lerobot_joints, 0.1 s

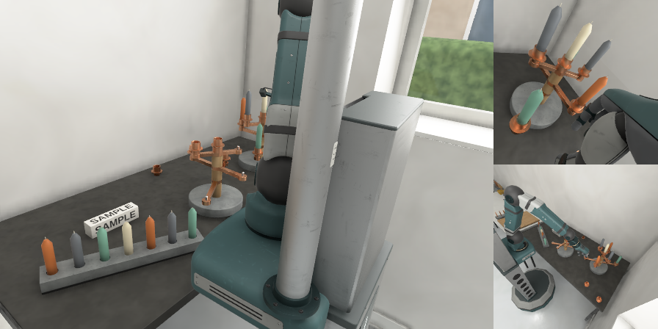R joints 64 15 113 15 9, 316 -479 976, 9 4 -100, 32 -95 -1, 25, tips 15 19 124, 15 74 126, 6 43 74. Torso joints 570. Base. Camera -203 561 1342, 49 -78 -40, -83 -55 7
{"j1.pos": 64.1, "j2.pos": 15.2, "j3.pos": 112.8, "j4.pos": 15.1, "j5.pos": 9.0, "grip.pos": 26, "thumb_x.pos": 15.0, "thumb_y.pos": 18.9, "thumb_z.pos": 124.3, "index_x.pos": 15.4, "index_y.pos": 74.4, "index_z.pos": 125.5, "middle_x.pos": 6.4, "middle_y.pos": 43.3, "middle_z.pos": 74.0, "t1.pos": 569.9, "forward.pos": 0.0, "left.pos": 0.0, "turn_left.pos": 0.0}

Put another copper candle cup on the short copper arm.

{"j1.pos": 67.7, "j2.pos": 21.4, "j3.pos": 103.9, "j4.pos": 17.6, "j5.pos": 7.7, "grip.pos": 26, "thumb_x.pos": 15.2, "thumb_y.pos": 18.8, "thumb_z.pos": 124.3, "index_x.pos": 15.5, "index_y.pos": 74.4, "index_z.pos": 125.5, "middle_x.pos": 6.4, "middle_y.pos": 43.4, "middle_z.pos": 73.7, "t1.pos": 569.9, "forward.pos": 0.0, "left.pos": 0.0, "turn_left.pos": 0.0}
